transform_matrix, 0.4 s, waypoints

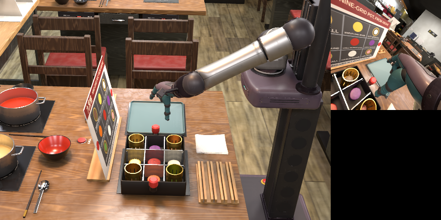R 482 203 194, 19 -19 -96, 53 -81 26, 68, tips 15 -10 124, 16 103 125, 6 43 74, -10 40 65, -22 39 59. Base. Camera 473 1589 1060, -1 -84 -54, -100 -1 3
matrix: 0.829 0.525 0.191 0.482 0.556 -0.809 -0.189 0.203 0.055 0.263 -0.963 0.194; gripper: 0.068; thumb: 0.015 -0.010 0.124; index: 0.016 0.103 0.125; middle: 0.006 0.043 0.074; ring: -0.010 0.040 0.065; little: -0.022 0.039 0.059
base: 0.000 0.000 0.000

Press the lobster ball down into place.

matrix: 0.916 0.329 0.231 0.456 0.379 -0.897 -0.226 0.207 0.133 0.294 -0.946 0.125; index: 0.016 0.103 0.124; middle: 0.006 0.043 0.073; ring: -0.010 0.041 0.065; little: -0.021 0.039 0.059
